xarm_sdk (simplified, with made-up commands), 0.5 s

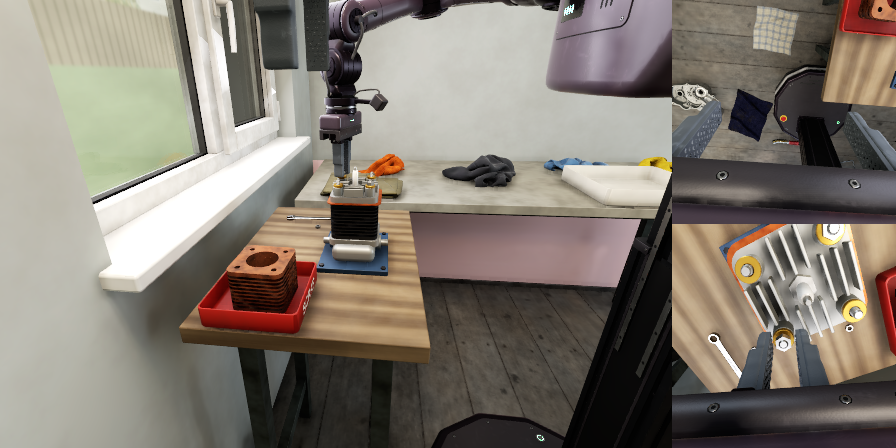R 463 -230 191, 0 0 -100, 33 94 0, 20. L 434 227 399, 0 0 -100, 0 -100 0, 110. Base. Camera 369 512 383, 14 -91 -40, -99 -14 -2
right.set_servo_cartesian([463.5, -230.3, 190.5, -179.9, 0.1, 160.9])
right.set_gripper_position(154)
left.set_servo_cartesian([434.2, 226.9, 399.2, -180.0, 0.0, -0.1])
left.set_gripper_position(850)
base.move(0.0, 0.0, 0.0)

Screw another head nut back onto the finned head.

right.set_servo_cartesian([464.0, -230.6, 190.8, -180.0, -0.1, 216.0])
left.set_servo_cartesian([434.1, 226.8, 399.2, -180.0, 0.0, -0.1])
base.move(0.0, -0.1, 0.0)
